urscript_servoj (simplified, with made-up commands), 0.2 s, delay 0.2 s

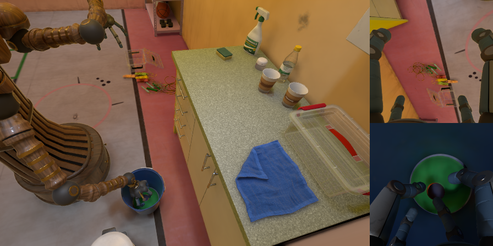R joints 70 47 -132 70 23 -40 -100, 537 -428 117, 27 -14 -95, -85 42 -31, 27, tips 0 -29 182, 58 0 179, 0 17 180, -58 0 179. L joints -34 104 79 126 -97 -95 -67, 534 424 876, 18 -7 -98, -89 -44 -14, 195, tips 0 110 179, 110 0 179, 0 -110 179, -110 0 179. Torso joints 43. Camera 569 -954 1607, 24 58 -78, 95 -30 7
right: servoj([1.2232, 0.8171, -2.3090, 1.2217, 0.4054, -0.7021, -1.7487])
right: rq_move(220)
right: set_thumb([0.000, -0.029, 0.182])
right: set_index([0.058, 0.000, 0.179])
right: set_middle([0.000, 0.017, 0.180])
right: set_ring([-0.058, 0.000, 0.179])
left: servoj([-0.6016, 1.8213, 1.3776, 2.1949, -1.6996, -1.6526, -1.1611])
left: rq_move(0)
left: set_thumb([0.000, 0.110, 0.179])
left: set_index([0.110, 0.000, 0.179])
left: set_middle([0.000, -0.110, 0.179])
left: set_ring([-0.110, 0.000, 0.179])
set_torso([0.043])

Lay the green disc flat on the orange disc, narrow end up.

right: servoj([1.2297, 0.8221, -2.3109, 1.2381, 0.3991, -0.7110, -1.7433])
right: rq_move(225)
right: set_thumb([0.000, -0.025, 0.179])
right: set_middle([0.000, 0.017, 0.179])
